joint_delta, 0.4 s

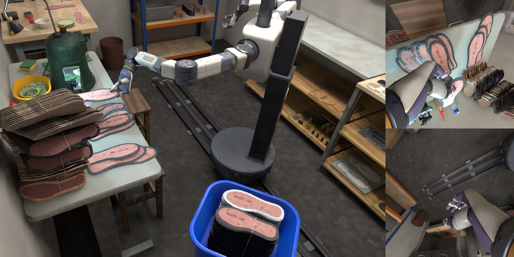R joints 53 109 -61 118 -103 48 35, 456 -563 885, 92 -24 -31, -30 8 -95, 21, tips 15 28 124, 21 65 126, 4 65 126, -13 65 122, -27 67 109. L joints 97 67 -104 83 -139 97 94, 529 662 918, 13 99 2, 14 -4 99, 0, tips 15 -36 124, 20 -51 126, 4 -50 125, -12 -48 122, -28 -49 109. Torso joints 542. Base. Camera -275 1541 1706, 31 -69 -65, -89 -45 6

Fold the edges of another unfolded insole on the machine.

R500500500500500499500501t500500500i500501500m500500500r500500500l500500500 L479470496451454417487500t501486495i500508497m500502499r500502499l500500500 B500500500
